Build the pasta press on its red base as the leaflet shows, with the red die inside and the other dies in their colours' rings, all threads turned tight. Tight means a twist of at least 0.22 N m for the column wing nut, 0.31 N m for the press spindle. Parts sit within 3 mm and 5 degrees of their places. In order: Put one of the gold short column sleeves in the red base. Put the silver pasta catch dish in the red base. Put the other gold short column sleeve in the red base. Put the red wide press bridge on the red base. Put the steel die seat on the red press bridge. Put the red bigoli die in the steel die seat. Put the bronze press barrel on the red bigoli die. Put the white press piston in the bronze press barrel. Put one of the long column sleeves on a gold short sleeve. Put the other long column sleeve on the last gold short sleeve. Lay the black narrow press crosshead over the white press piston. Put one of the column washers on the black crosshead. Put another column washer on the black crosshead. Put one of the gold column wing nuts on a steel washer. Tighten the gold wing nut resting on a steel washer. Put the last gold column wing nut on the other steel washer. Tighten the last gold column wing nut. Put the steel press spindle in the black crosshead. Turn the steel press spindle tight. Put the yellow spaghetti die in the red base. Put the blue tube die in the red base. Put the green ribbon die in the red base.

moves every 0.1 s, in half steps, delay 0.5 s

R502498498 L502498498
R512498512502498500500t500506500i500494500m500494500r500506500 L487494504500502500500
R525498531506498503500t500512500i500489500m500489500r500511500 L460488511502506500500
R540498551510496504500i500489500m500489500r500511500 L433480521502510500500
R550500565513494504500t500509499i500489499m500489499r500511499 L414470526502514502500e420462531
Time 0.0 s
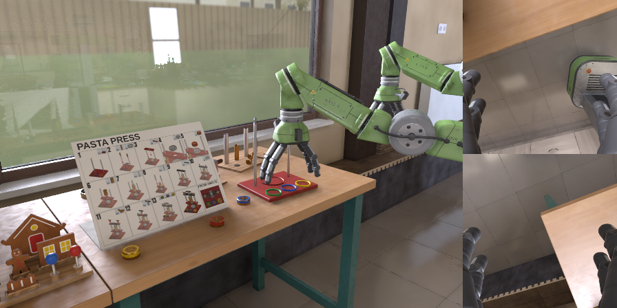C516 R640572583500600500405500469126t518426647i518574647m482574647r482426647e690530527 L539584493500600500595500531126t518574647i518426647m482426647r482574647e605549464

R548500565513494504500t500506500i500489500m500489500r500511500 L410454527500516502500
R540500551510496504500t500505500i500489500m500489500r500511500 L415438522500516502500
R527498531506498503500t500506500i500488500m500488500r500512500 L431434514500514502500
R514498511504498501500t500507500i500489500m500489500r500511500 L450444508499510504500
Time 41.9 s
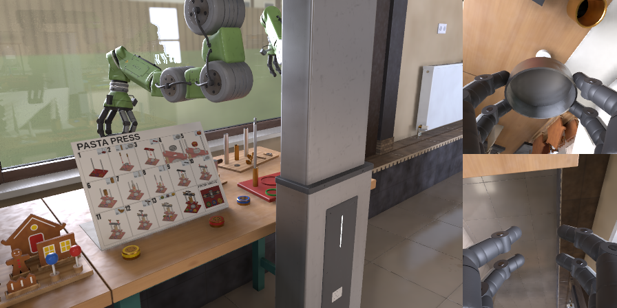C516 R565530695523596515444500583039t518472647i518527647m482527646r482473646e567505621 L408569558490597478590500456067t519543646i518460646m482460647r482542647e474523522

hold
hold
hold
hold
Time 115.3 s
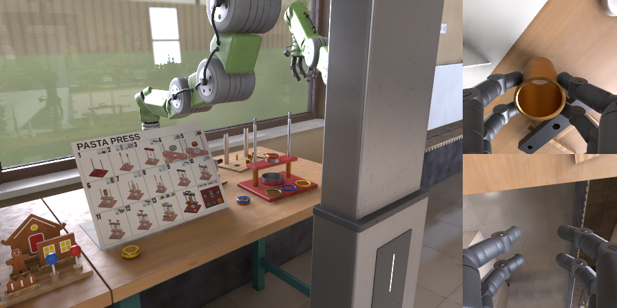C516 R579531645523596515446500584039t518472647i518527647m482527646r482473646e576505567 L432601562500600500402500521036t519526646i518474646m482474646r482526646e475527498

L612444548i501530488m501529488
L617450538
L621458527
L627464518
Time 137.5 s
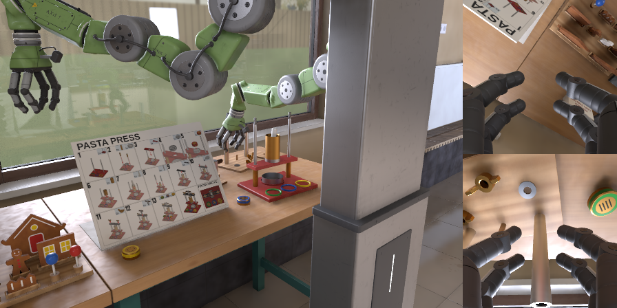C516 R497601635479594527421500439039t518472647i518527647m482527646r482473646e554533554 L376533489500600499470499405034t519525646i518475646m482475646r482525647e447493467

hold
hold
hold
R502478498
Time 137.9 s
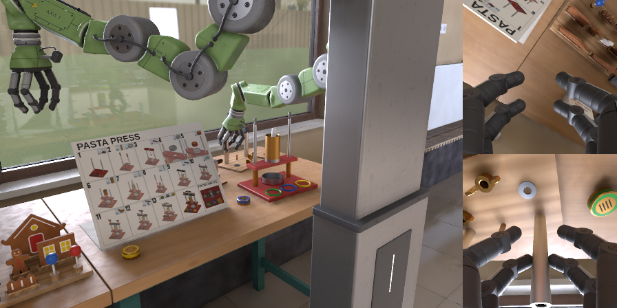C516 R497601635479594527421500439039t518472647i518527647m482515644r482485645e554533554 L376533489500600499470499405034t519525646i518475646m482475646r482525647e447493467

R502460498
R502446500500498500500
R504442499
R511426498500496500500
R517412495500492500500
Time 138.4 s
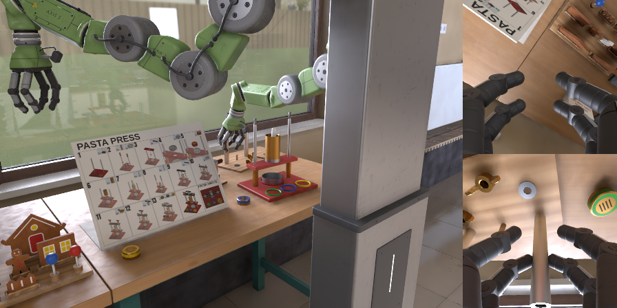C516 R497600635479594527421500439039t518472647i518527647m482515644r482485644e554533554 L376533489500600499470499405034t519525646i518475646m482475646r482525647e447493467

R521396495500490500500e507488507 Le497498504
R523392494498490500500
R523390494498490500500
R523388494498490500500
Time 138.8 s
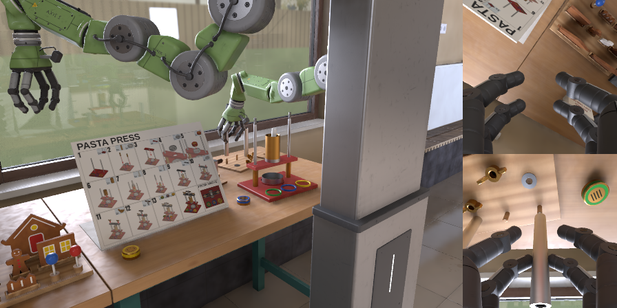C516 R497588635479594527422500438039t518472647i518527647m482515644r482485644e554530553 L376533489500600499470499405034t519525646i518475646m482475646r482525647e447493467

R525392494498490500500
R525396494500490500500
R521414495500492500500
R515438494498494500500
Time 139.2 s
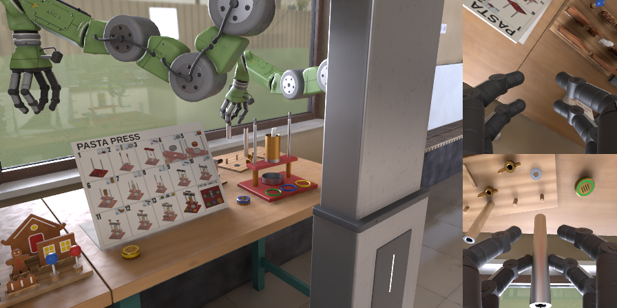C516 R501567634477594525426500432039t518472647i518527647m482515644r482485644e556527554 L376533489500600499470499405034t519525646i518475646m482475646r482525647e447493467

R509466497498496500500
hold
hold
hold
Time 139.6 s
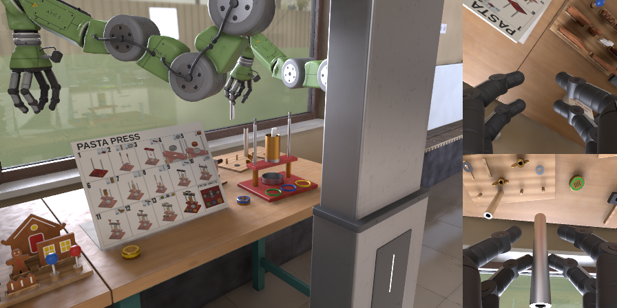C516 R506547632475594524431500428039t518472647i518527647m482515644r482485644e557518556 L376533489500600499470499405034t519525646i518475646m482475646r482525647e447493467

hold
hold
B497499500
B487497500
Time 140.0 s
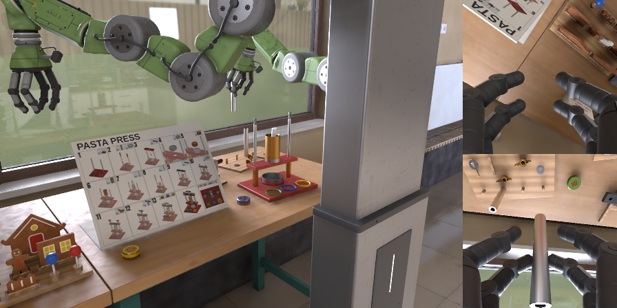C516 R506543632475594523432499426039t518472647i518527647m482515644r482485644e557516557 L376533489500600499470499405034t519525646i518475646m482475646r482525647e447493467

B473493500
B459489500
B449485500
B441483500
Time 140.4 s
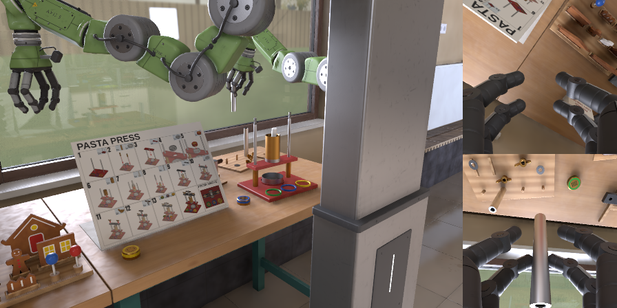C516 R506543632475594522432499427039t518472647i518527647m482515644r482485644e557516557 L376533489500600499470499405034t519525646i518475646m482475646r482525647e447493467

B438482499
B438483499
B443484500
B452486500
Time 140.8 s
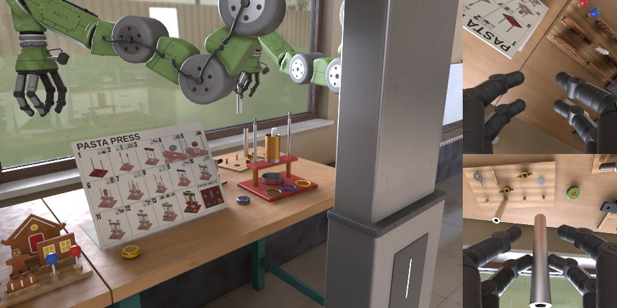C516 R517543623475594522432499426039t518472647i518527647m482515644r482485644e570516547 L387534481500600499470499405034t519525646i518475646m482475646r482525647e460493457

B464490500
B477494500
B490497500
hold
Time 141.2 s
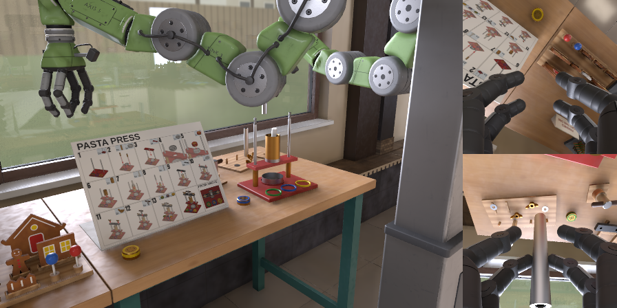C516 R541542607474594523432499427039t518472647i518527647m482515644r482485644e590516532 L410532464500600500470499405034t519525646i518475646m482475646r482525647e480493442

hold
hold
hold
hold
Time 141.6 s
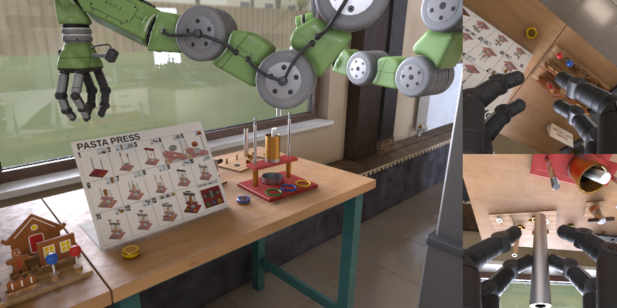C516 R550542600474594523432499427039t518472647i518527647m482515644r482485644e599516525 L419532457499600500469500405034t519525646i518475646m482475646r482525647e489493435

hold
hold
hold
hold
